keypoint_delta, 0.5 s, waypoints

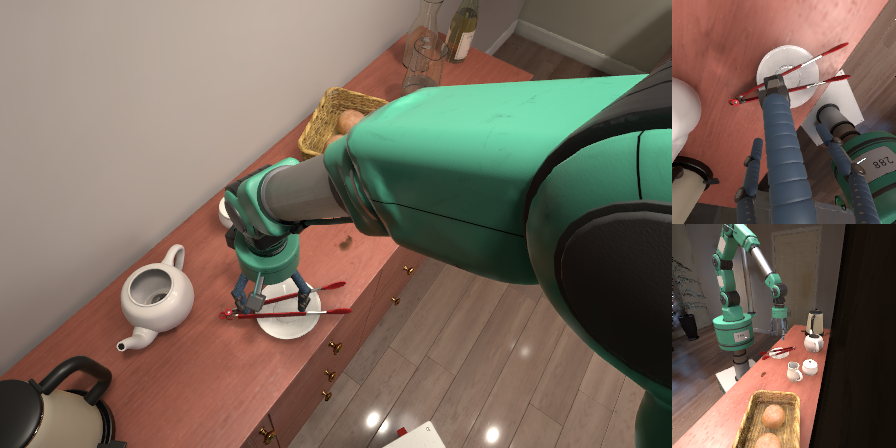R -72 786 361, 0 100 0, 83 0 56, 104. Camera 930, 5 83 56, 100 -6 0

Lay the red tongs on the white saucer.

R500501501481499486520500512
